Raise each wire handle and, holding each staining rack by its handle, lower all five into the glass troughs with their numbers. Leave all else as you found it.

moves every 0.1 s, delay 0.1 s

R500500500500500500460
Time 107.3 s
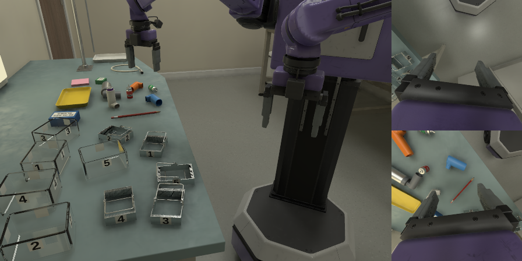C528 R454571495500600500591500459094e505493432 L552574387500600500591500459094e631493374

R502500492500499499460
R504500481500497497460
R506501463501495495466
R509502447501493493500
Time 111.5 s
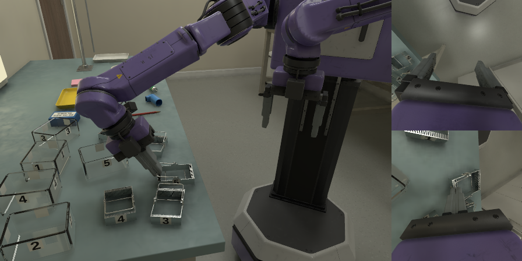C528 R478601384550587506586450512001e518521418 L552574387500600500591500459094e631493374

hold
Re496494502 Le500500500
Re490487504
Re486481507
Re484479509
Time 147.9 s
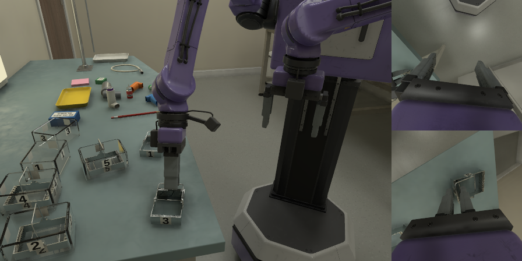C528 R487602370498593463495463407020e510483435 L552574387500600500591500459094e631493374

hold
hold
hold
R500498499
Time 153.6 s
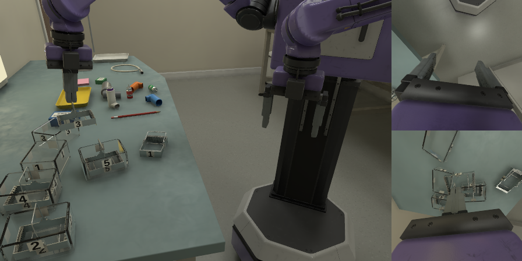C528 R421567411487599492583515554001e485484469 L552574387500600500591500459094e631493374

R472505522499474501500
R472506522499474501500
R472507522500474501500
R472508522500474501500
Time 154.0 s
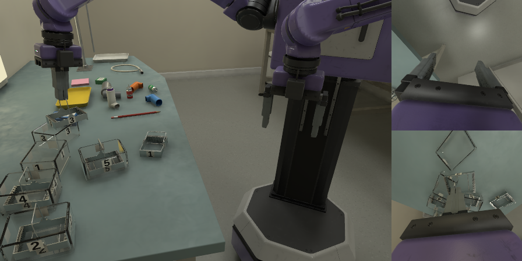C528 R412569418490599488563516576001e480491475 L552574387500600500591500459094e631493374

R472509521499474501500
R472510521499474501500
R475510519499476501500
R479509517500480501500
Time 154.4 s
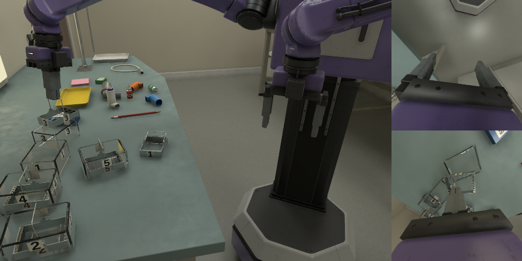C528 R403572425493599485539517590001e476500476 L552574387500600500591500459094e631493374

R484507513500484501500
R489505509500489501500
R493503506499493500500
R497502503
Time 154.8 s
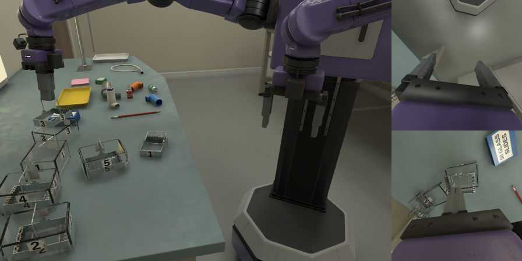C528 R398575429495599483523517596001e475506474 L552574387500600500591500459094e631493374

hold
R500500500500500501500
hold
hold
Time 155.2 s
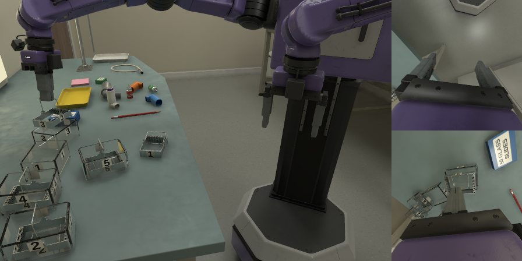C528 R397575429496598483521518596001e475507474 L552575387500600500591500459094e631493374

R500499500500500500500
hold
hold
hold
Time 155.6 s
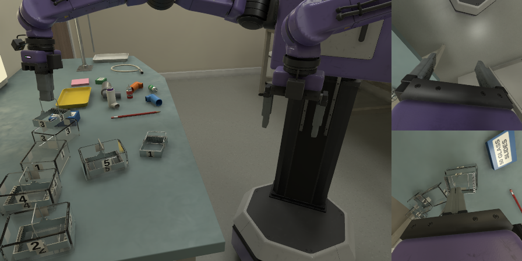C528 R397575429495598483521518596001e475507474 L552574387500600500591500459094e631493374

R501504500500501500500
R501510501500502500500
R500518501
R500525501
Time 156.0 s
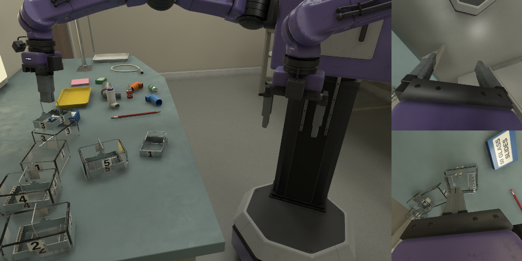C528 R397578429495598483522518596001e475508474 L552574387500600500591500459094e631493374

R500529500
R500530500
R500526500
R500521500
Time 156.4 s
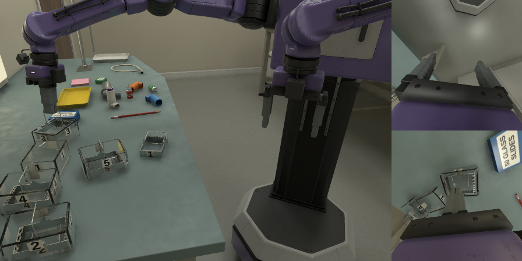C528 R397587429495598483523518596001e474512473 L552574387500600500591500459094e631493374

R500516500
R500511500
R500506500
hold
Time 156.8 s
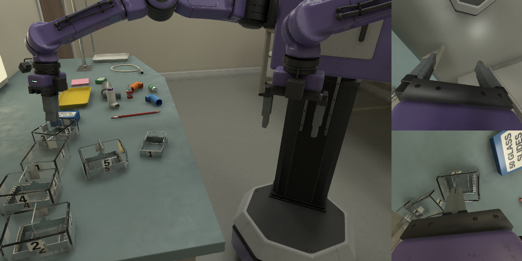C528 R397591429495598483523518596001e474514472 L552574387500600500591500459094e631493374

hold
hold
R500500500
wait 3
R500500500500500500519
hold
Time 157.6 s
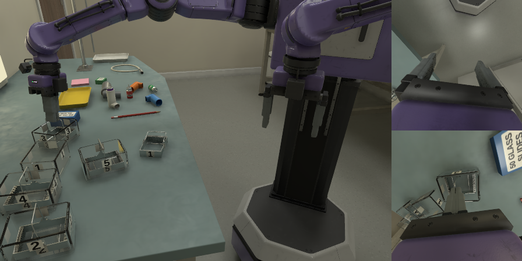C528 R397591429495598483523518596001e474515472 L552574387500600500591500459094e631493374

hold
hold
hold
R501495501
R502489503
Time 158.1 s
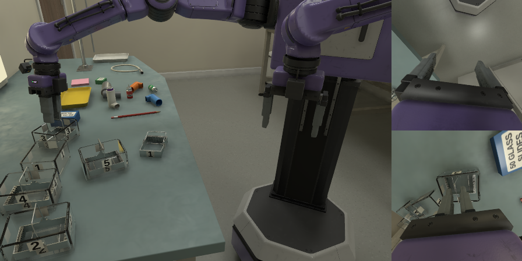C528 R397591429495598483523518596020e474515472 L552574387500600500591500459094e631493374

R511481505499499498500
R523477507498498496500
R542480508496496492500
R559488508494494490500
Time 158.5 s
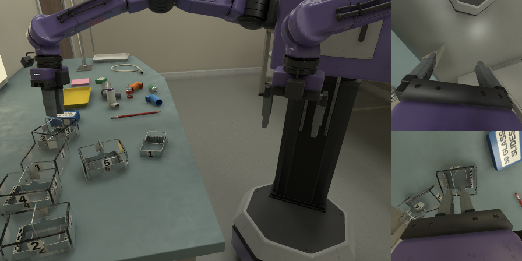C528 R403585431499598481522519596020e474506480 L552575387500600500591500459094e631493374

R571497507493493488500
R578503504492492487500e510486558
R581507502492491486500e512483542
R582509502492491485500e514473525
